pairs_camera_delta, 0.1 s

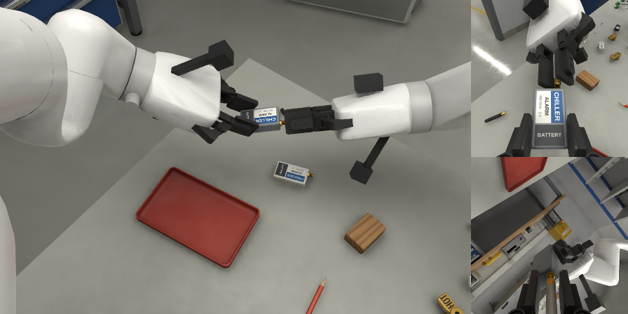R 100 -56 670, -98 10 15, -12 29 -95, 19. L 7 -65 672, 87 27 41, 0 84 -54, 34. Camera 1559, -1 -54 -84

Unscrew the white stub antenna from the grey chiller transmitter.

R: position x=+0 y=+1 z=+0 rotation rx=-27.6 ry=+2.8 rz=+4.1 | L: position x=+0 y=+0 z=+0 grip=-34
